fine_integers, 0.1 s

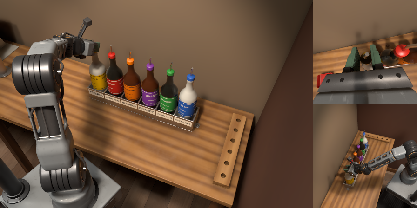R 499 331 1118, 82 18 -55, 21 -98 0, 28. Camera -84 -461 1844, 52 40 -76, 62 -78 1
49885,33105,111798,-26677,-2871,-14337,2767

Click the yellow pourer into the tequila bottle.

49759,33113,112258,-26650,-2866,-14387,1562
